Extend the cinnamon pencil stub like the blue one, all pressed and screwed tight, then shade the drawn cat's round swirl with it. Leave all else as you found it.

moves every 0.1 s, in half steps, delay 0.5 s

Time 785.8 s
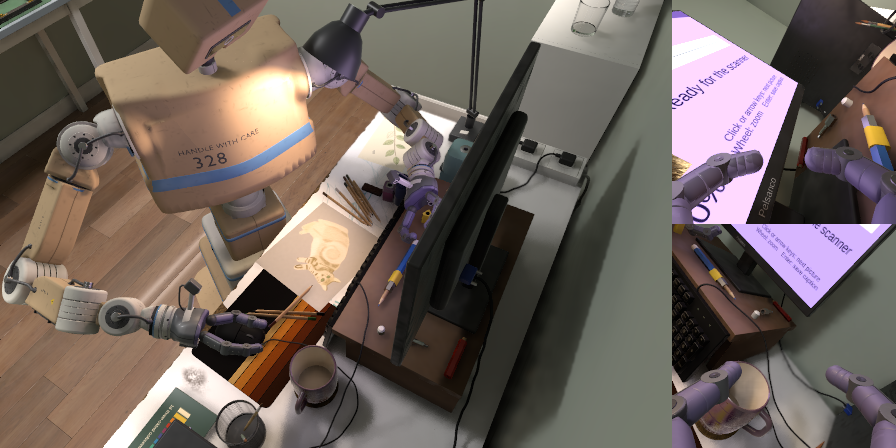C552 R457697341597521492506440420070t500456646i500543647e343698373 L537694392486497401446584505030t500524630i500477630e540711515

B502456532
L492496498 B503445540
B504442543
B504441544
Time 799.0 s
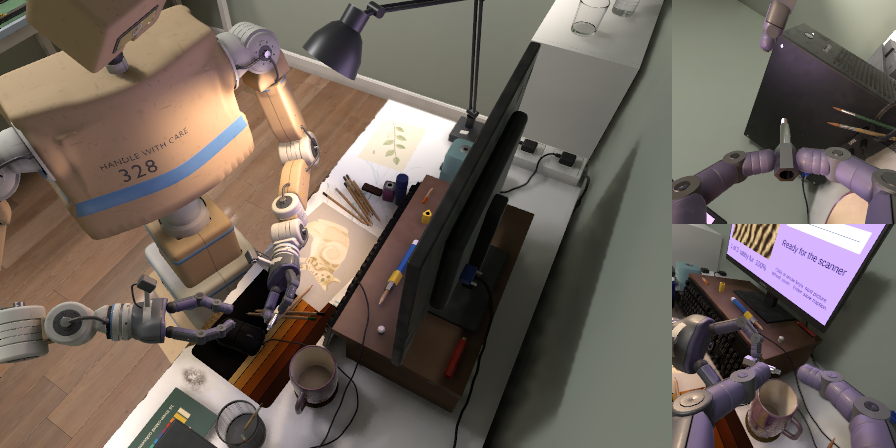C552 R446681344595526516524467409022t500481646i500519647e330685339 L465699352498477403443580483012t500516630i500487631e469711477

hold
hold
hold
B500500502
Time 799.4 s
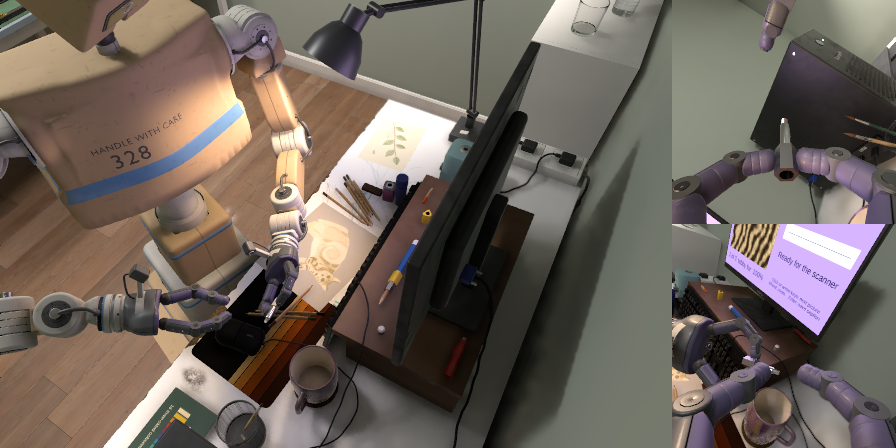C552 R446674343595526516524467409022t500481646i500519647e330678340 L466692352498477403443580482012t500516630i500487631e466703477

B501500507
B502501515
B503501524
B504501533
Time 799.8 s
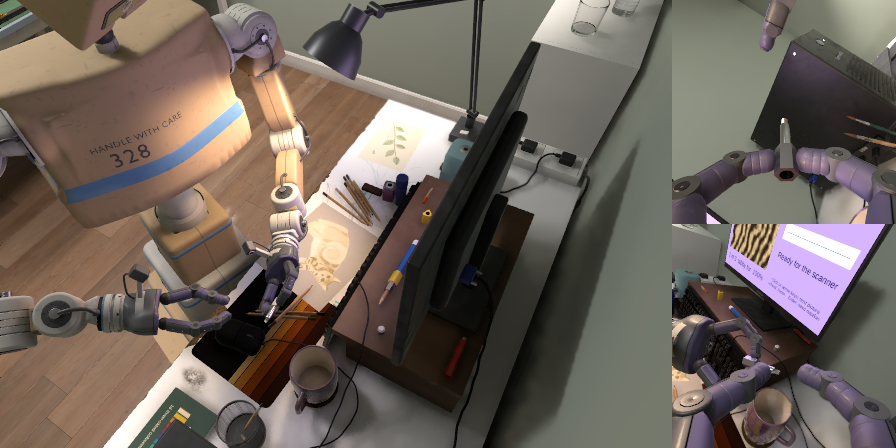C552 R446674343595526516524467409022t500481646i500519647e330678340 L466692352498478403443580483012t500516630i500487631e465704477

R500498504 B504501541
B505502549
B506503557
B508503564
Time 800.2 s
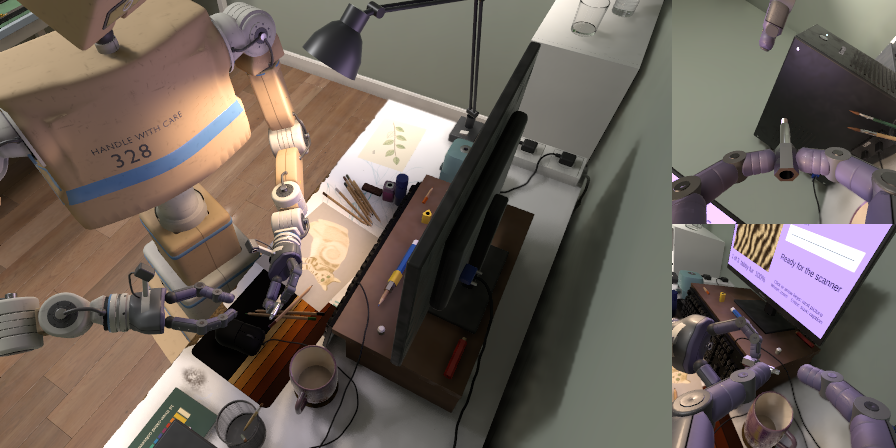C552 R449674345595526519527467410022t500481646i500519647e333678339 L469692354501478403443580481012t500516630i500487631e464704479

B508503569
B508503573
B509503578
B509503582
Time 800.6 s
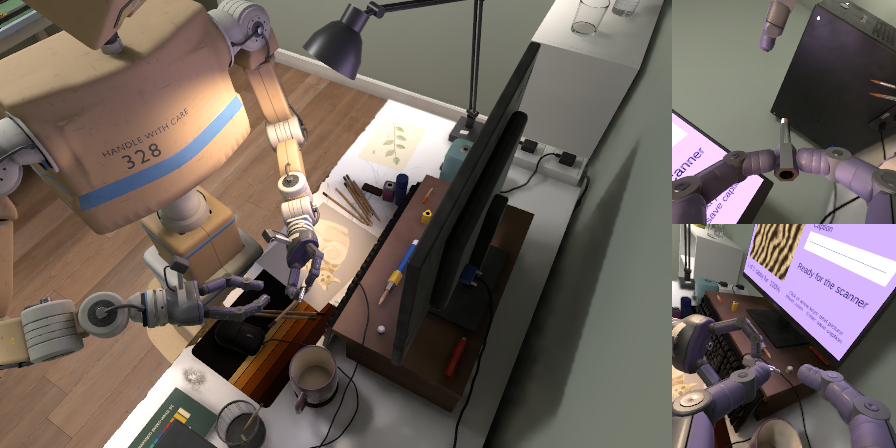C552 R463674352592526530538467414022t500481646i500519647e346678332 L481692363513478403446580474012t500516630i500487631e462704485

B509504585
B510504586
B510504588
B510504586
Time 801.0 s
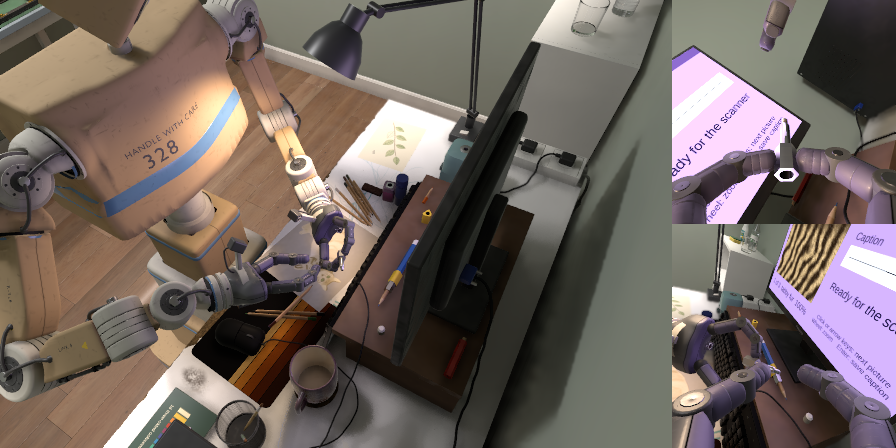C552 R484674366584526548555467423022t500481646i500519647e373678323 L499692381532478408452580464012t500516630i500487631e456704497

B509504586
B509504583
B509504579
B509503576
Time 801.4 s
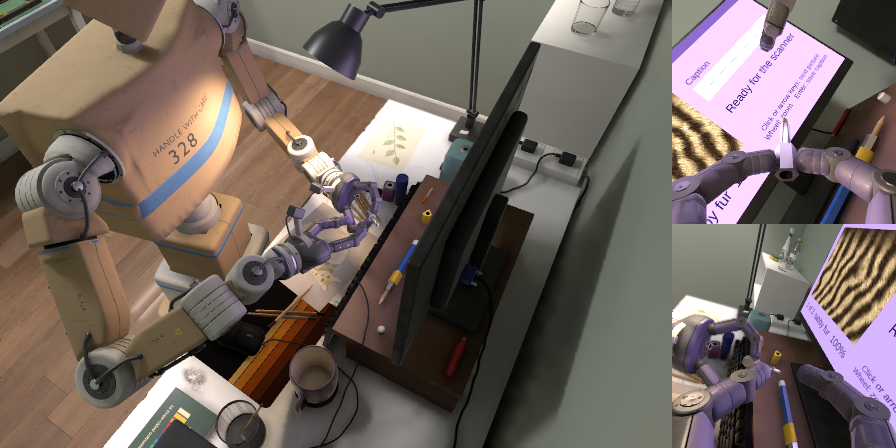C552 R504674389569526567572467439022t500481646i500519647e406678320 L516692407554478419463580453012t500516630i500487631e446704508

B508503571
B507503566
B507503559
B506502552
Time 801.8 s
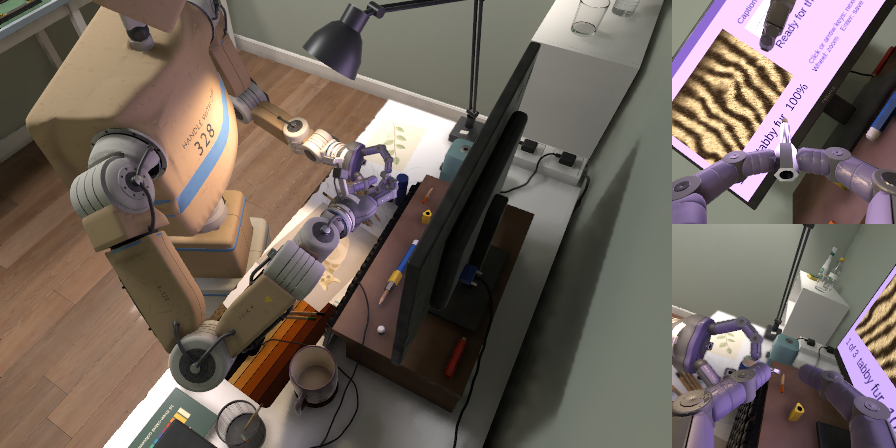C552 R518674415551526582584467458022t500481646i500519647e440678325 L525692436572478434475580446012t500516630i500487631e432704518

B505501544
B504501536
B503501527
B502501519
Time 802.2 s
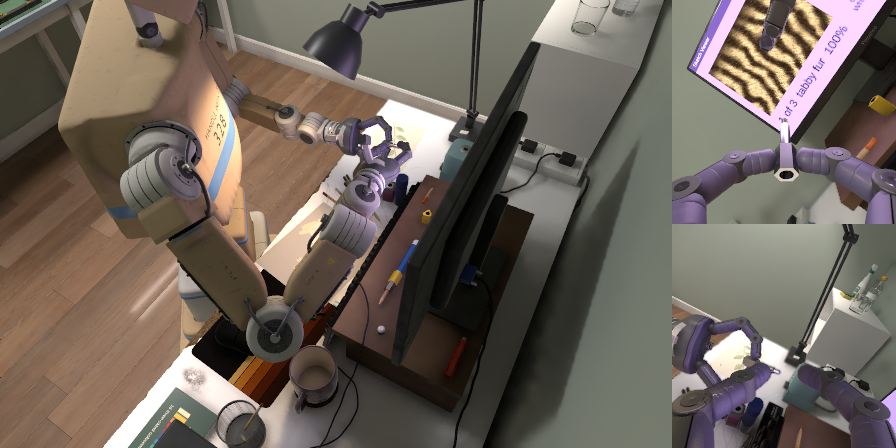C552 R525674440534526590591467476022t500481646i500519647e467678336 L528692461583478450486580442012t500516630i500487631e420704523

B501501510
hold
hold
R494498499501500502500 L496498500499502498500
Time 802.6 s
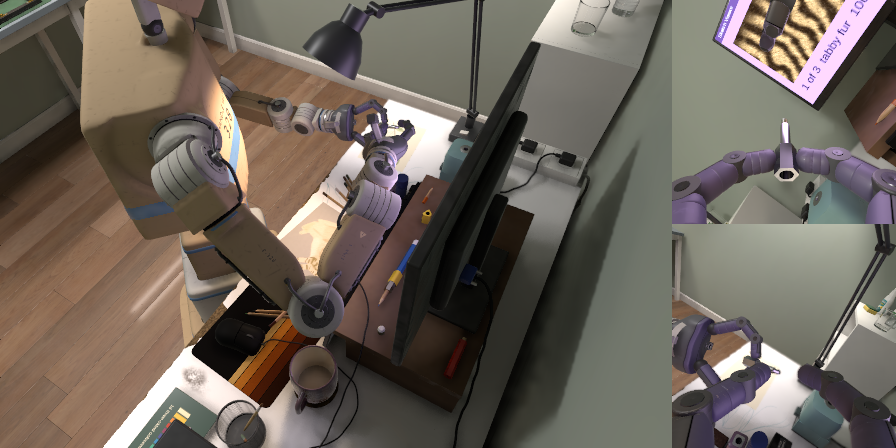C552 R527674454523526594593467487022t500481646i500519647e483678346 L527692476589478460494580441012t500516630i500487631e412704524

R484506494504502510500 L487502494497512495500
R469518484507504515500 L476508489496524490500
R450538477506504517500 L467514481495536484500
R435556473505502518500 L461518475493546478500i500508496
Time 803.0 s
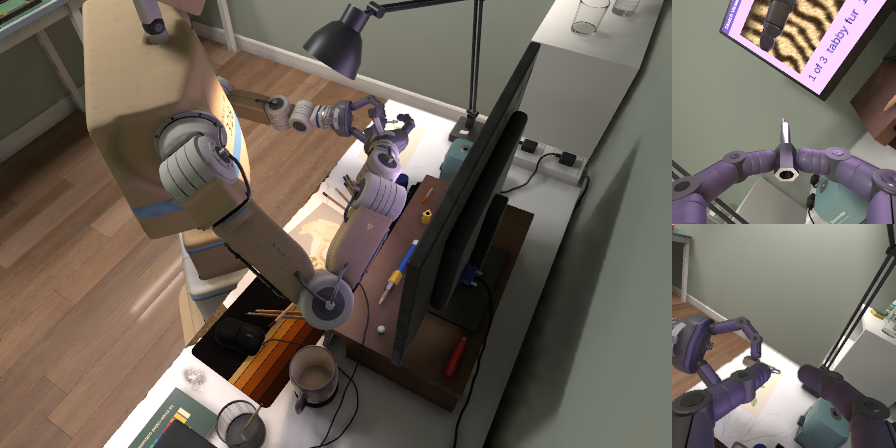C552 R527674458520526594594467489022t500481646i500519647e487678349 L526692480590477463495580440012t500516630i500487631e409704525

R427562471501498521500 L457520470493552478500
R426558474495492522500 L456520464493554478500t500494497i500509495
R437542483485490529500 L453520459493556481500i500511494
R456526495478490533500 L450518459494556483500t500492496i500512493
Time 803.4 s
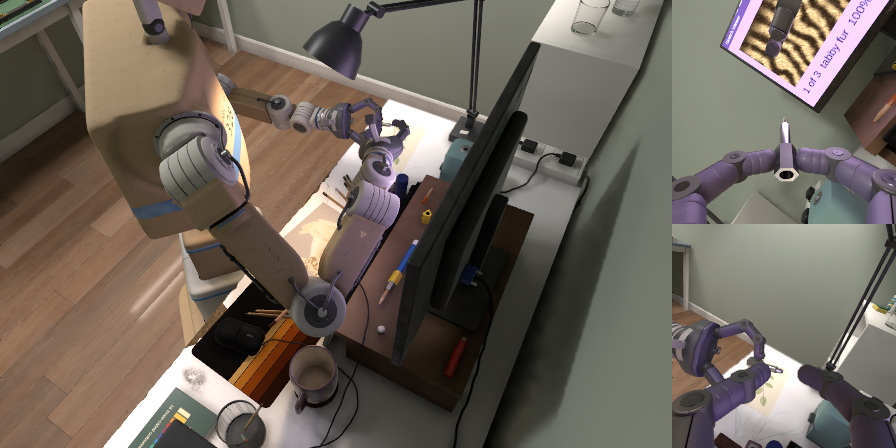C552 R523677455520525595596474487022t500481646i500519647e484679347 L523694477584473453492579439012t500516630i500487631e410703527

R476516503478494528500 L456512469496546486500i500513492
R489512505481496522500 L467508478498534489500t500491495i500515491
R493506504488498510500 L480502487501518494500
L490498495501508497500t500493496i500513493
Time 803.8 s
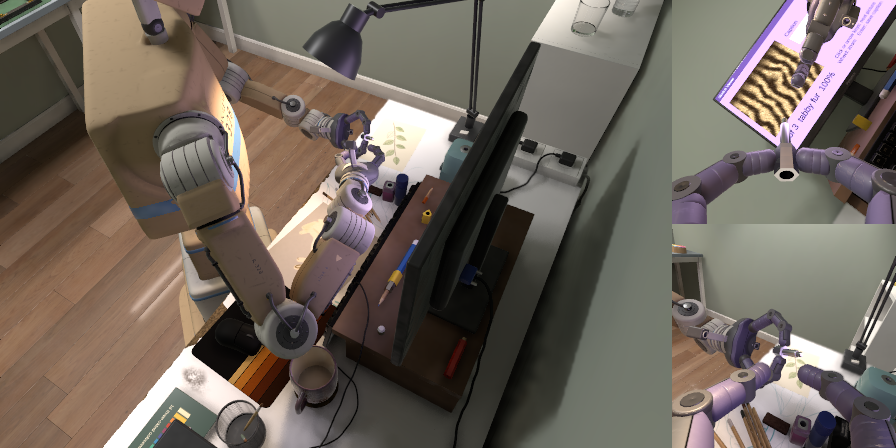C552 R508689450513529595599489489022t500481646i500519647e471682338 L514698470557459429482578440012t500516630i500488630e419699534

Lt500496498i500508496
R498496501500500500500 Lt500497499i500507497
R498498504 L497496499
R498506515502498503500
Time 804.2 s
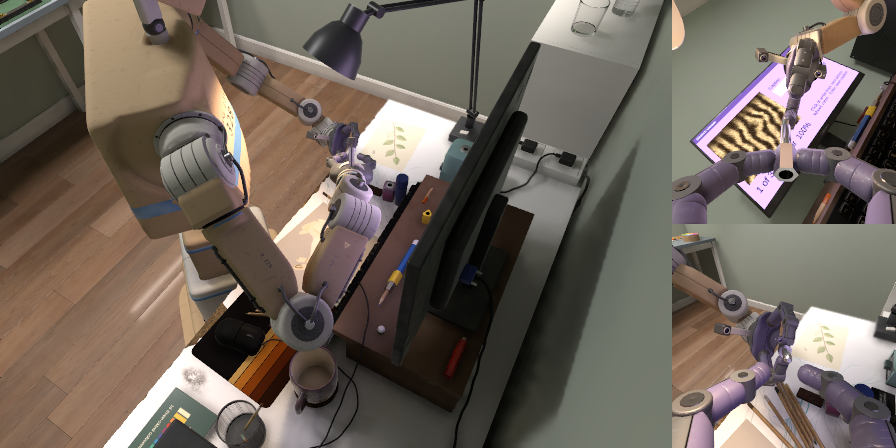C552 R504693450503543590600506493022t500481646i500519647e478679340 L506701463532453418472578444011t500516629i500488630e433692533

R498514527504496507500 Lt500496498
R499514529504496507500
R498512527
R498508523501500502500
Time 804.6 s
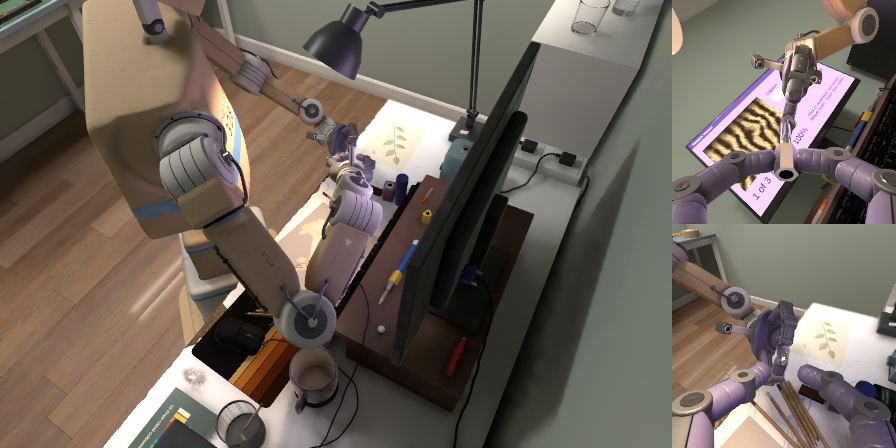C552 R504693450503544590600507493022t500481646i500519647e479678340 L505701463530453417471578445012t500516630i500488631e435691532

R497506518
R498502511
hold
hold
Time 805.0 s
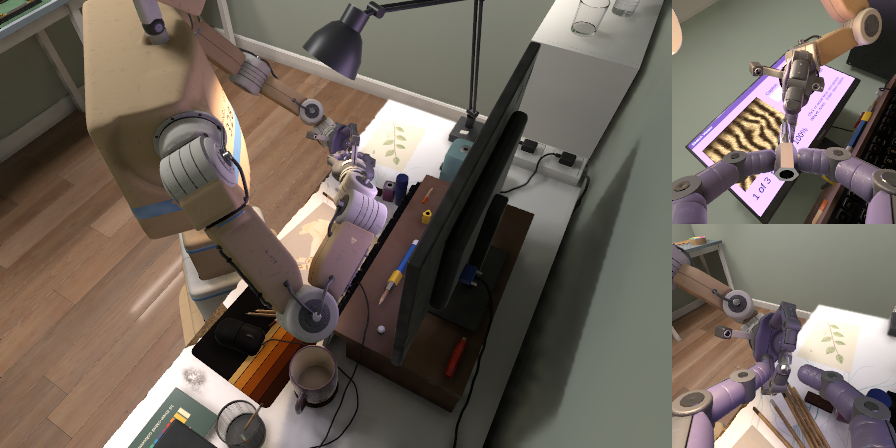C552 R504696455499542591599511496022t500481646i500519647e480681344 L505701463530453417471578445012t500516630i500488631e435691532

hold
hold
hold
R498498501
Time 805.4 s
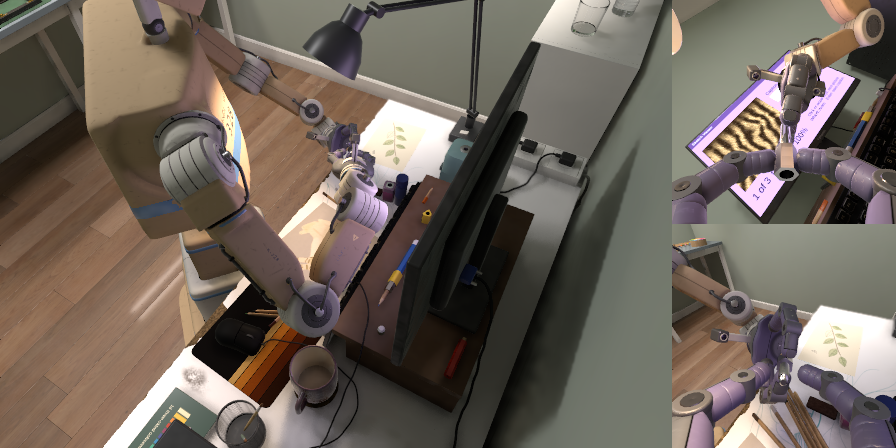C552 R504698458499542591599512496022t500481646i500519647e480683348 L505701463530453417471578445012t500516630i500488631e435691532

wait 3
Rt500505500i500495500
hold
Rt500505500i500495500
Rt500505500i500495500
Rt500505500i500495500
Rt500505500i500495500
Rt500501500i500498500
Rt500508496i500487494
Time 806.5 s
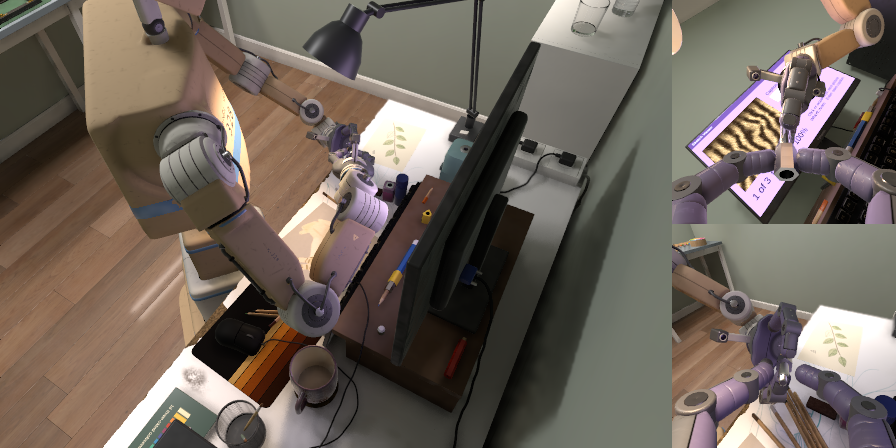C552 R504698458499542591599511496015t500484646i500516647e480683348 L505701463530453417471578445012t500516630i500488631e435691532

Rt500515492i500476487
Rt500520488i500469481
Rt500519489i500471482
R498496501t500519490i500470483
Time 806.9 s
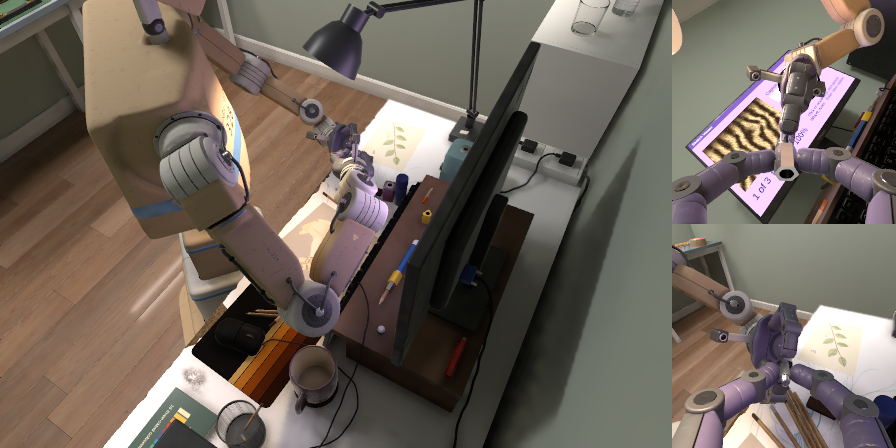C552 R504698458499542591599511496006t500489646i500512647e480683348 L505701463530453417471578445012t500516630i500488631e435691532

Rt500516492i500474486
Rt500510496i500482492
Rt500508497i500486494
hold
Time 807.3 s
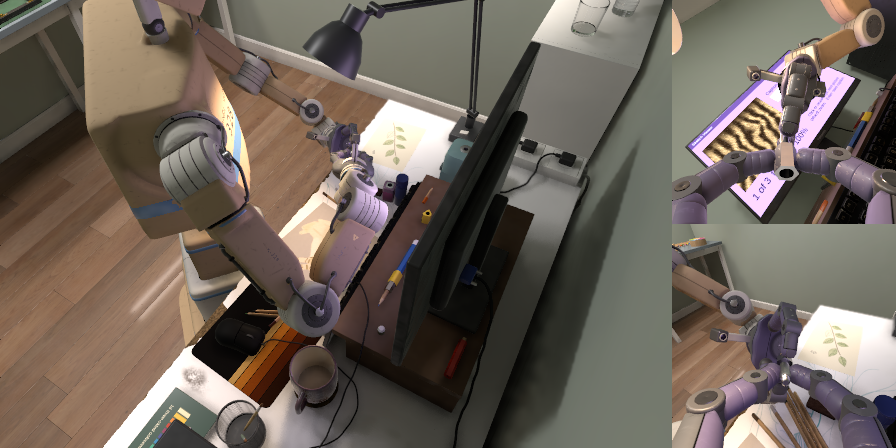C552 R504698458499542591599512496002t500491645i500510646e480683348 L505701463530453417471578445012t500516630i500488631e435691532

hold
hold
hold
hold
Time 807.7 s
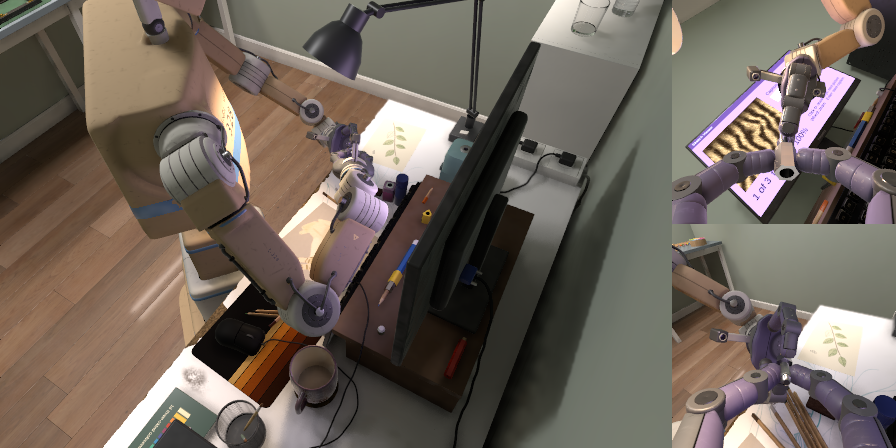C552 R504698458499542591599512496003t500491645i500510646e480683348 L505701463530453417471578445012t500516630i500488631e435691532

hold
Lt500498499i500504498
Lt500501500i500501500
Lt500502500i500498500
Lt500504500i500496500
Lt500507500i500490500
Lt500505500
Lt500501500i500495500
